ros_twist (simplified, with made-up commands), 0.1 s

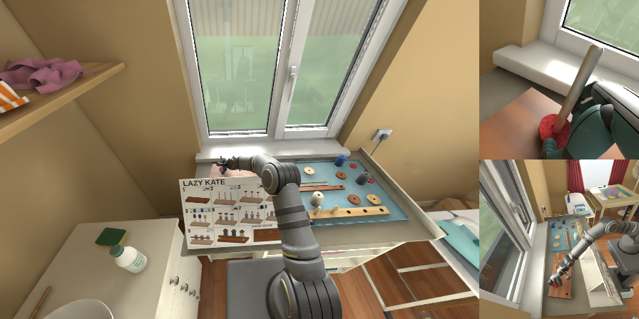R 650 214 37, 3 45 -89, 100 -5 0, 21, tips 14 16 91, 14 62 92, 5 37 56. Base. Camera 22 154 716, 72 -5 -69, -6 -100 0

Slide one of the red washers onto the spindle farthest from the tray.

twist: {linear: {x: 0.000, y: 0.000, z: 0.000}, angular: {x: 0.00, y: 0.00, z: 0.00}}
gripper: {position: 0.006}
thumb: {thumb_x: 0.000, thumb_y: 0.000, thumb_z: 0.000}
index: {index_x: 0.000, index_y: 0.000, index_z: 0.000}
middle: {middle_x: 0.000, middle_y: 0.000, middle_z: 0.000}
cmd_vel: {linear: {x: 0.000, y: 0.000}, angular: {z: 0.00}}
